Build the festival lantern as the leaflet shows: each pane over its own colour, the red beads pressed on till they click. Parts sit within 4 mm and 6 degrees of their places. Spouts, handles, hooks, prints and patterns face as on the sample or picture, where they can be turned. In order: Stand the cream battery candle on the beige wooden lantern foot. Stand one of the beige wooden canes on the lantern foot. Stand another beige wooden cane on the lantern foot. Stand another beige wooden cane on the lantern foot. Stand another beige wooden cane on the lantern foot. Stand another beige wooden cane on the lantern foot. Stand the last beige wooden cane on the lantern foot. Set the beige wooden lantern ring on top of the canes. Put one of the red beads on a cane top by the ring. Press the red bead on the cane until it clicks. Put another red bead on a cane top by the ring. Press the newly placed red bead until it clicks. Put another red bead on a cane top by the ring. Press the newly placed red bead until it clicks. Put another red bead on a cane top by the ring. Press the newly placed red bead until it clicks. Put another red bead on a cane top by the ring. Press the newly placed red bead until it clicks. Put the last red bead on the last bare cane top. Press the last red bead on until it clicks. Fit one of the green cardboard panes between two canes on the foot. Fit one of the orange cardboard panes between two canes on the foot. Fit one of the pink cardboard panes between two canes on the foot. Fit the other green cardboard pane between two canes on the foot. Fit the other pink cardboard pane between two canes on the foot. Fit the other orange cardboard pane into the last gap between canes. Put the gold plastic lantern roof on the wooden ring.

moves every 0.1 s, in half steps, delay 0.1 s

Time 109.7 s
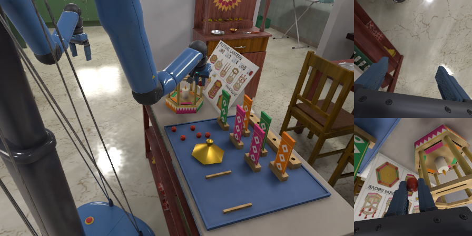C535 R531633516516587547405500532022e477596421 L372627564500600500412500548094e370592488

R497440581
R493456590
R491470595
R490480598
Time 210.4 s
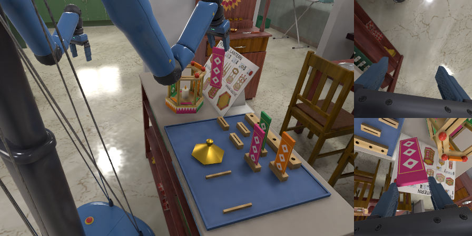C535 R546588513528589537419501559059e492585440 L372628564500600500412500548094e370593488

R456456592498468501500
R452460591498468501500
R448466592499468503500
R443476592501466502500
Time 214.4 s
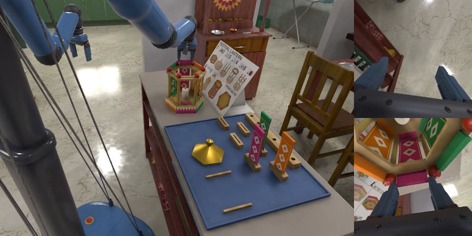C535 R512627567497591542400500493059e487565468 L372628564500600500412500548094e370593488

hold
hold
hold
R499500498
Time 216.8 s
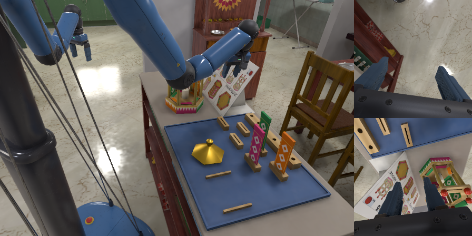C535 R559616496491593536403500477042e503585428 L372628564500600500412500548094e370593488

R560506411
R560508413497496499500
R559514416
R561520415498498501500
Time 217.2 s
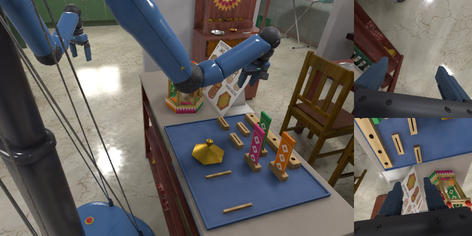C535 R574617474491593534403500474042e510584421 L372628564500600500412500548094e370593488

R562526417498496501500
R560528420
R554528428499498498500
R546528441499498498500
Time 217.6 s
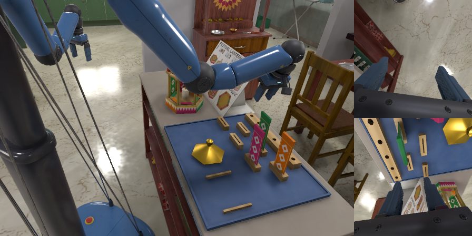C535 R587623456490594534404499472042e517580415 L372628564500600500412500548094e370593488

R529528466
R511526488
R502516499497500499500
hold
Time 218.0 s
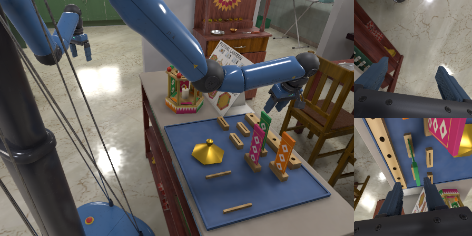C535 R594629447490594533404500471042e522577412 L373628564500600500412500548094e370593488

hold
hold
R499508503
R498518507
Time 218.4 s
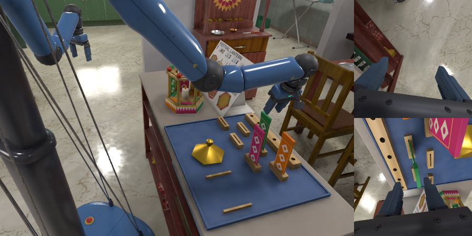C535 R594630448490594532404500471042e522577412 L372628564500600500412500548094e370593488

R497528511
R496534514
R497530511
R498522507
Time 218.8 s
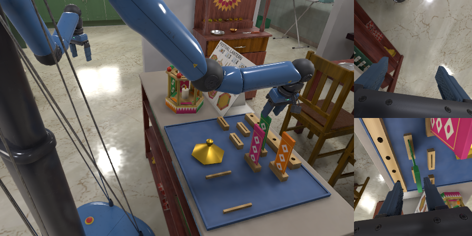C535 R594635450490594532404500471042e522577413 L372628564500600500412500548094e370593488

R499510503
hold
hold
R500500500500500500465
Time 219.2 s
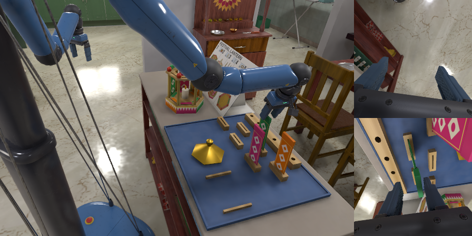C535 R593638451490594533404500471042e522577413 L372628564500600500412500548094e370593488

hold
hold
hold
hold
hold
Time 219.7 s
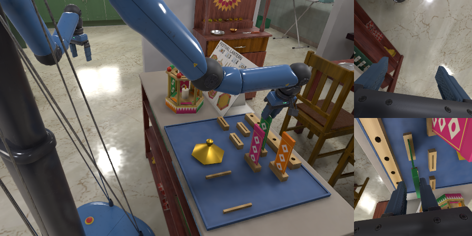C535 R593639451490594532404500471021e522577413 L372628564500600500412500548094e370593488

hold
hold
hold
R500498500500500500497
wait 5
R500486500
R498466501
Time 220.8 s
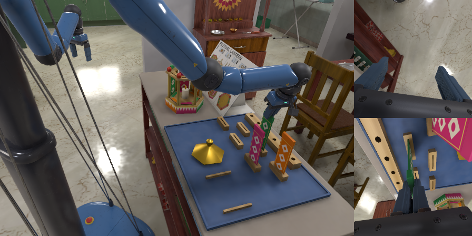C535 R593638451490594532404500471009e522577413 L372628564500600500412500548094e370593488

R497442503500502500500
R490424509502504499500
R476424531502508499500
R461434555501514502500
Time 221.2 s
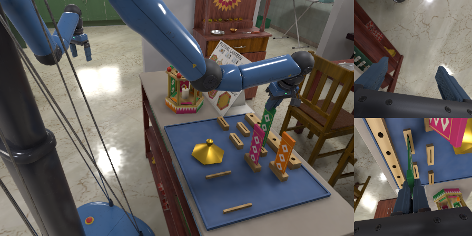C535 R593627452491594533404501472009e520578414 L373628564500600500412500548094e370593488

R449444571503518501500
R445448579503520501500
R444452581503520501500
R445454583504520501500
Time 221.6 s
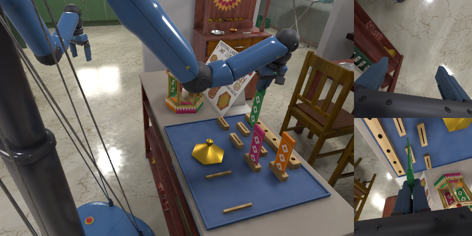C535 R583614466495594535401501485009e514582419 L372628564500600500412500548094e370593488

R445458583504520501500
R445460583504520501500
R443460584504518501500
R443462584504518501500
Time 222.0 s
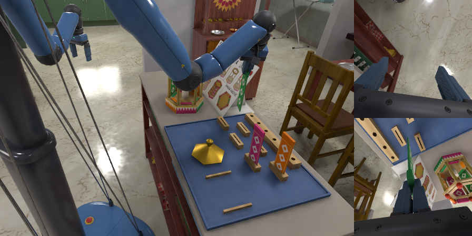C535 R570604484501593538400501501009e507584426 L372628564500600500412500548094e370593488

R443462585504520501500
R443462585504520501500
R445460583503518501500
R445460583501518502500
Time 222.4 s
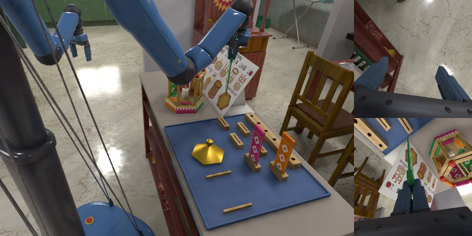C535 R558596503507591540401501515009e502583435 L372628564500600500412500548094e370593488

R442460582498520501500
R442460580496520501500
R441458578497518503500
R440460576495518504500
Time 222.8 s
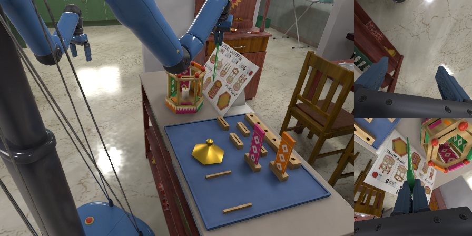C535 R545587521512592537405500530009e499578447 L372628564500600500412500548094e370593488

R446470568494516502500
R455482556494514502500
R473504534496508501500
R490522514
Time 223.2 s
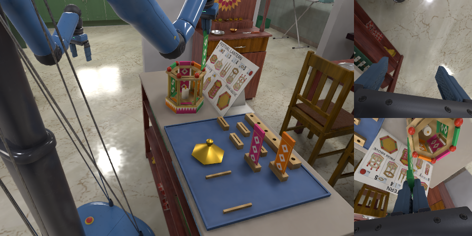C535 R533580537514594531409500542009e494570460 L372628564500600500412500548094e370593488

R498520501
hold
hold
hold
